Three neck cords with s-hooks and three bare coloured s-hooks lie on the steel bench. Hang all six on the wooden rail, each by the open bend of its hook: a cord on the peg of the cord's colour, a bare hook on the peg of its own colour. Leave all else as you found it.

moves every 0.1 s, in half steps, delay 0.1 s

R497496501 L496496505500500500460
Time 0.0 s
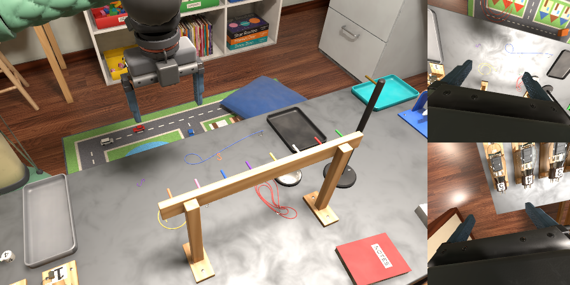C547 R367603231500600500592500539110e255598258 L482598364500600500592500539110e456574484

R497496501 L492502504500504500460
L487512500500512500460
L482522498500522500460
L476530496500530500460
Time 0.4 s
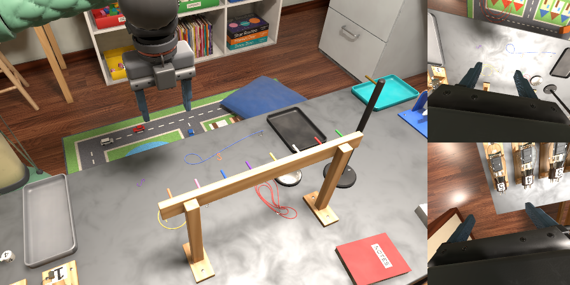C547 R368602231500600500592500539110e255598258 L481600363500600500594500534059e456575484

L472536495500534500468
L470538494500536500500
L470538494500536500500
L470538494500536500500
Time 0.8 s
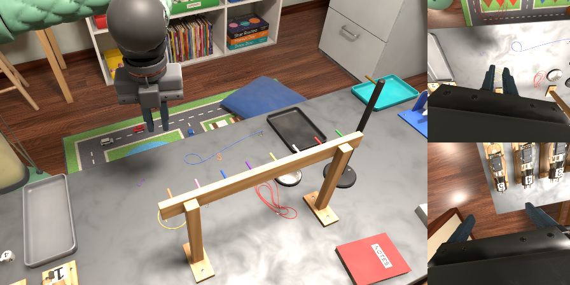C547 R368602231500600500592500539110e255598258 L475609361500600500600500508017e457581483

L472536495500536500500
L472538497500536500500e502500494
L472538497500534500500
L472538495500534500500
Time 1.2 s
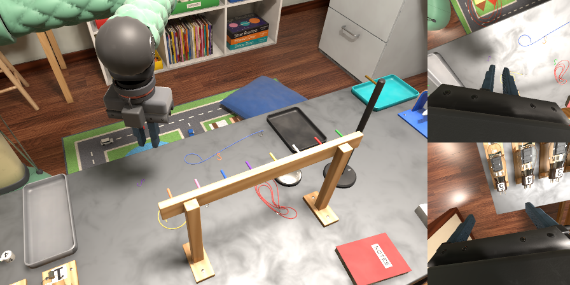C547 R367602231500600500592500539110e255598258 L470618358500600500598500481017e458585482

L472536495500534500500
L472536495499534502500
L476538496499536502500
L482538498498536499500
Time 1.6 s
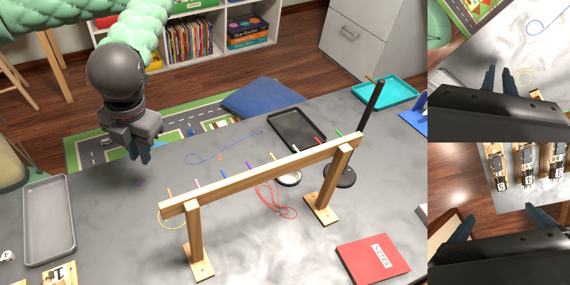C547 R367602231500600500592500539110e255598258 L464626356500600501590500457017e458584482

L485538499498530499500
L489532502500522500500
L494522506500512500500
L496516507
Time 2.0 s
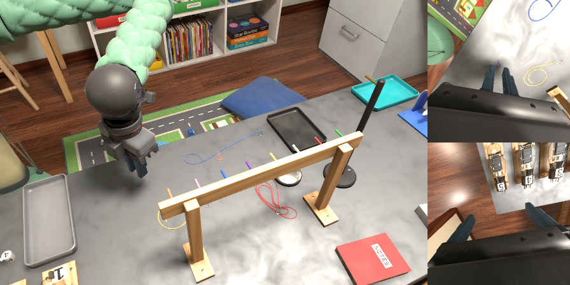C547 R368602231500600500592500539110e255598258 L462635355500600500579500439017e458584481

L497512508
hold
hold
hold
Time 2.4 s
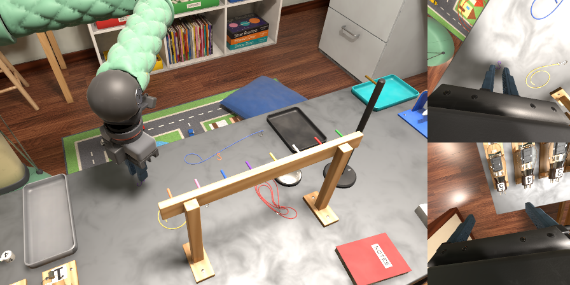C547 R367602231500600500592500539110e255598258 L462637355500600500579500439017e458587481

hold
hold
L497494509e501496498
L496494511e501504498
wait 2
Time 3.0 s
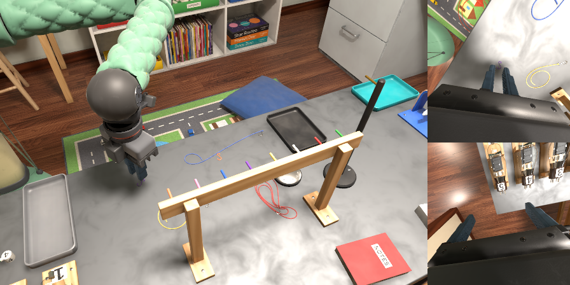C547 R367603231500600500592500539110e255598258 L462637355500600500579500439017e458591481

hold
L497498508
L497506508
L500514506
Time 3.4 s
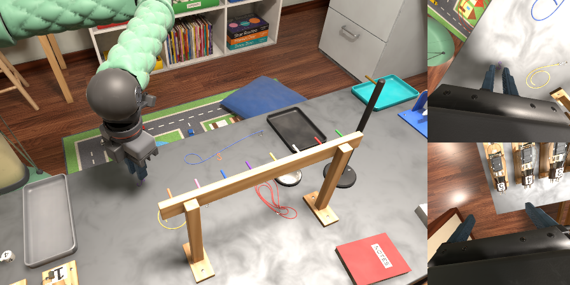C547 R367602231500600500592500539110e255598258 L462637355500600500579500439017e458592481

L500518506
L498516506
L498512506
L498506506
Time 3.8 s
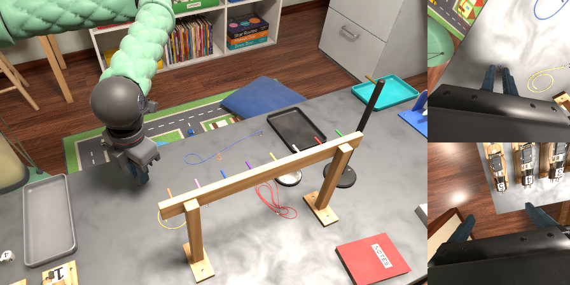C547 R368603231500600500592500539110e255598258 L462641355500600500579500439017e458592481

L497500508
hold
hold
hold
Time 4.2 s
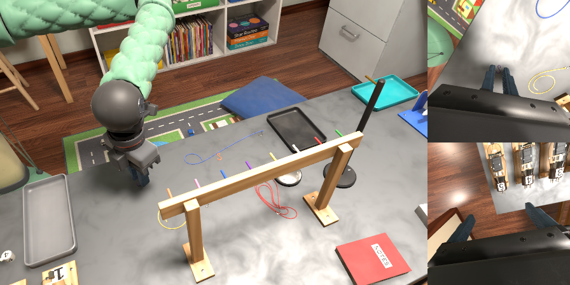C547 R367602231500600500592500539110e255598258 L462642355500600500579500439017e458591481

L497498508
L497500508
L499502508
L499502508
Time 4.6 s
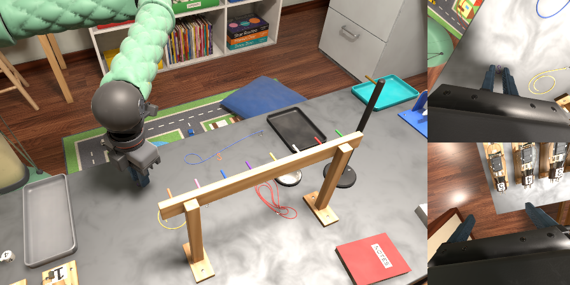C547 R367602231500600500592500539110e255598258 L462643355500600500579500439017e458591481

L497502508
L497500509
L497500509
L497502508
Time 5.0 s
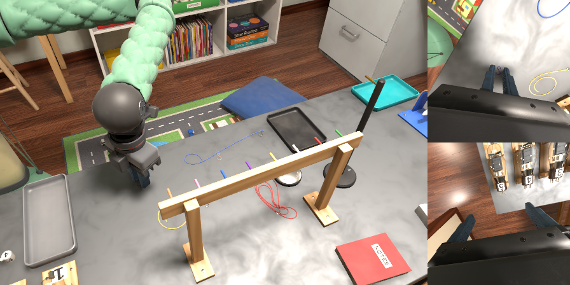C547 R367602231500600500592500539110e255598258 L462644355500600500579500439017e458592481

L497496508e501466496
hold
hold
hold
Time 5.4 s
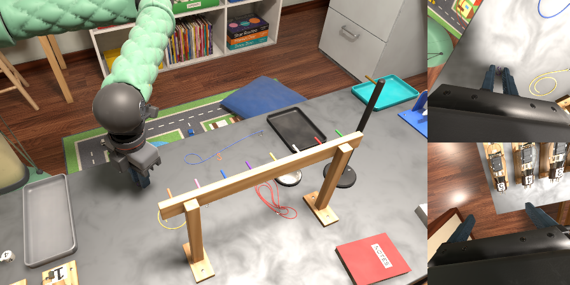C547 R368603231500600500592500539110e255598258 L462644355500600500579500439017e458593482

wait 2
L497498503
L497498501498500499497
hold
L496498505
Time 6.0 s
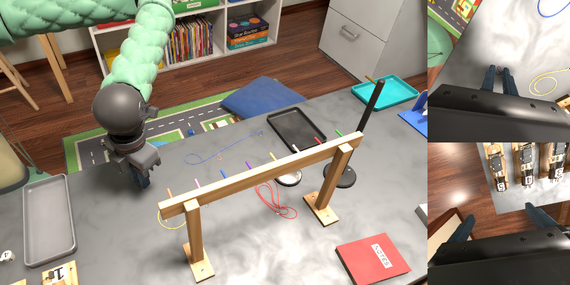C547 R368602231500600500592500539110e255598258 L462644355500600500579500439017e459591481

L496500505500500500497
hold
L498498506500500500497
hold
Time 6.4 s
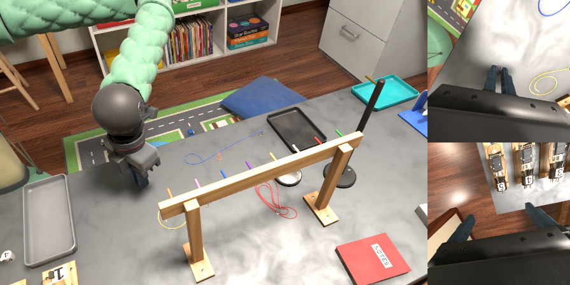C547 R367602231500600500592500539110e255598258 L462644354500600500579500439011e459590481

hold
hold
hold
L498480506496498499500
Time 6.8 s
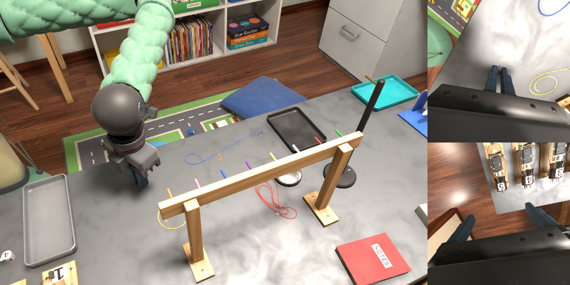C547 R367602231500600500592500539110e255598258 L462644354500600500579500439009e459590481

L499460502493496496500
L506454500485492493500e497556503
L513454500480488491500e492588506
L520458498476486490500e489590509
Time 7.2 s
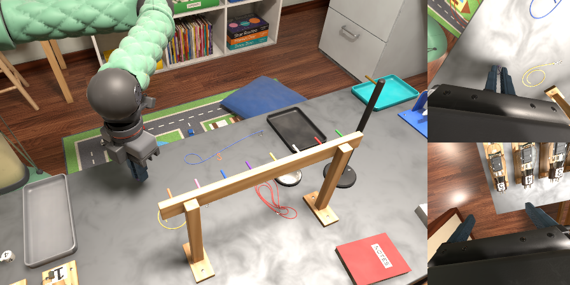C547 R367603231500600500592500539110e255598258 L463637354504600492582492443009e458601482

L531454496473484487500e487570506
L540460495471482486500
L547462493468482487500
L549464493468482489500
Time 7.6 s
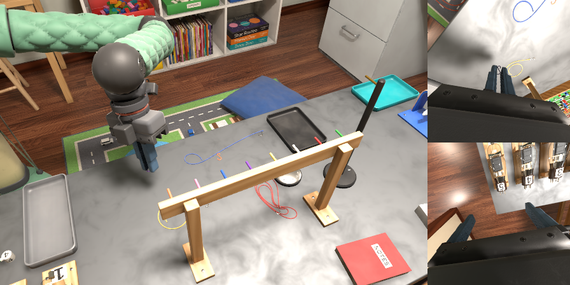C547 R367602231500600500592500539110e255598258 L471628352515595473587474457009e454622484

L549466493467482491500
L549464493467484491500
L551464494467484491500
L551464494467484493500
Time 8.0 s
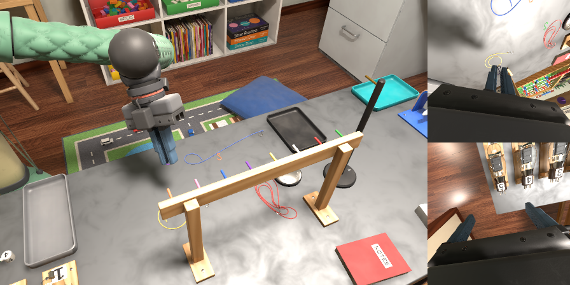C547 R368602231500600500592500539110e255598258 L483621351525585453589460476009e450636484

L548464495465484492500
L548462495464486494500
L548464495464488494500
L551462494464488494500
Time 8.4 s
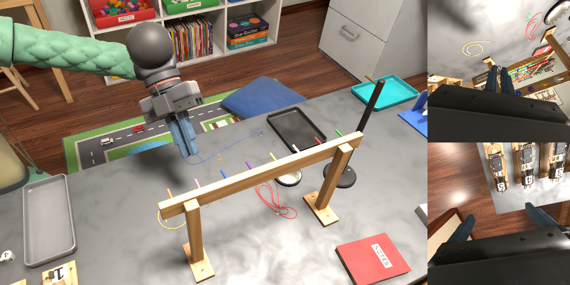C547 R367602231500600500592500539110e255598258 L494614349535569436588453497009e445649482

L548464495465488497500
L548460495463488498500
L548460495463490498500
L548462489463490498500
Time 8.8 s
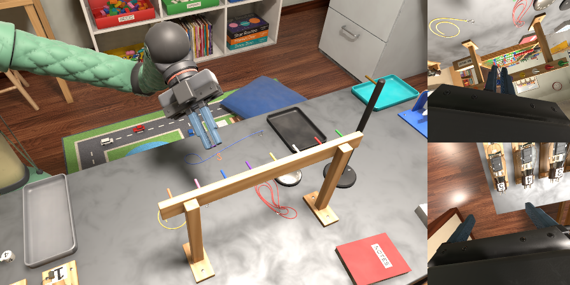C547 R367602231500600500592500539110e255598258 L505606348542550424587454517009e441660477

L546466482463492498500
L537472477465494497500
L524482474472496497500
L512490477482496498500
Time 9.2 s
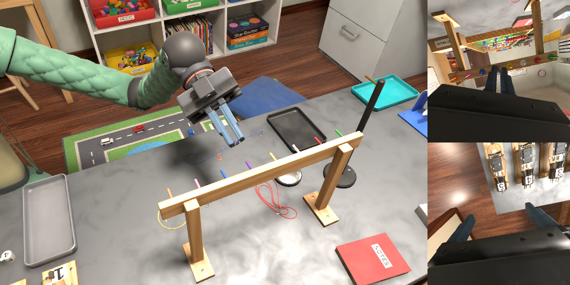C547 R368603231500600500592500539110e255598258 L514601344546528416585459533009e438669468

L506492481
L502494488
L501494492498500499500
L500496494
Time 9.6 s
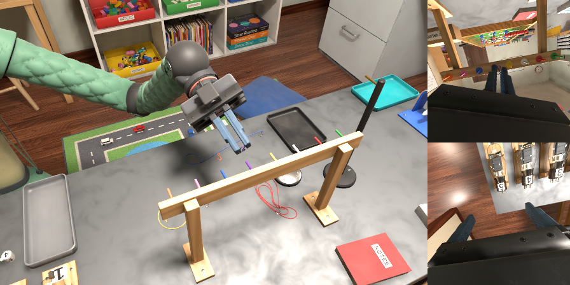C547 R367602231500600500592500539110e255598258 L516600340547523415584461536009e437672464

hold
L498496499
L498496499
hold
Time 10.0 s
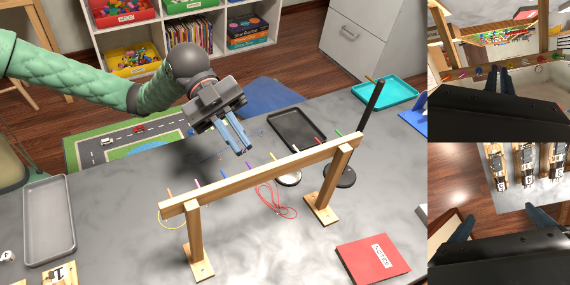C547 R367602231500600500592500539110e255598258 L517600339547523415584461537009e438672463

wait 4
L496496499
hold
hold
hold
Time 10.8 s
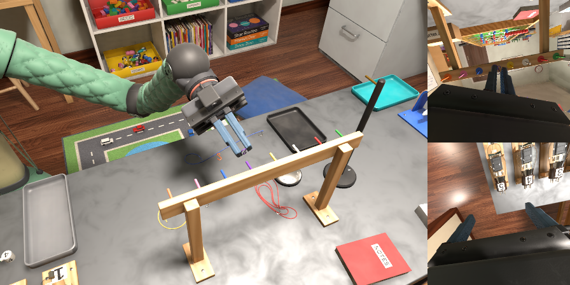C547 R368602231500600500592500539110e255598258 L516600338547523415584461537009e438671463

L497494497
L495496490
L494496485
L494496487
L496494492500500500500
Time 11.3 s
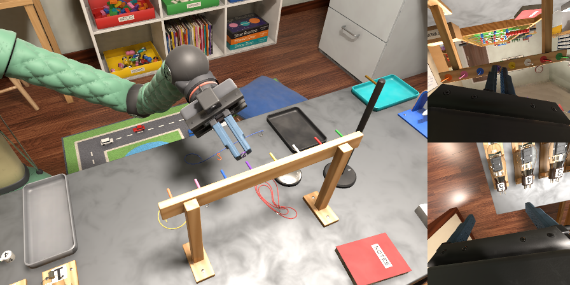C547 R367602231500600500592500539110e255598258 L516600336547523415584461537009e438671462

L498494495
hold
L496496501
hold
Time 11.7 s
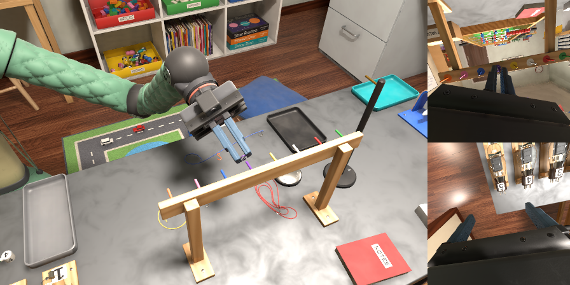C547 R368602231500600500592500539110e255598258 L516600335547523415585461537009e439671461

hold
hold
L499496496
L503496492
L503496492
